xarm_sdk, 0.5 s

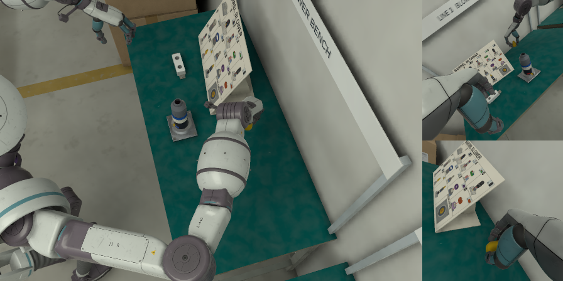R 849 -293 137, 1 -1 -100, 98 20 1, 26, tips 22 31 153, 30 76 154, 5 79 155. L 656 219 274, -1 0 -100, -80 60 0, 69, tips 22 -13 154, 30 -103 155, 6 -103 155. Base. Camera 330 -762 1340, 28 36 -89, 78 -63 -2
right.set_servo_cartesian([849.1, -292.6, 137.0, 179.7, 0.5, 101.8])
right.set_gripper_position(185)
right.move_thumb(21.8, 31.2, 153.3)
right.move_index(30.4, 76.2, 154.2)
right.move_middle(5.3, 78.7, 155.0)
left.set_servo_cartesian([656.0, 218.9, 274.0, 179.7, -0.4, -127.0])
left.set_gripper_position(495)
left.move_thumb(21.7, -13.1, 153.7)
left.move_index(30.0, -102.7, 154.8)
left.move_middle(5.5, -102.8, 154.7)
base.move(0.0, 0.0, 0.0)

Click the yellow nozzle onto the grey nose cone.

right.set_servo_cartesian([769.0, -216.7, 204.4, 180.1, 0.2, 108.3])
right.set_gripper_position(80)
right.move_thumb(22.7, 50.9, 148.2)
right.move_index(29.9, 66.5, 151.2)
right.move_middle(6.3, 69.7, 152.0)
left.set_servo_cartesian([655.7, 219.0, 274.1, 179.8, -0.3, -127.0])
left.set_gripper_position(497)
left.move_thumb(21.8, -12.9, 153.7)
left.move_index(30.0, -102.9, 154.9)
left.move_middle(5.5, -102.9, 154.7)
base.move(-0.1, -0.1, 0.0)
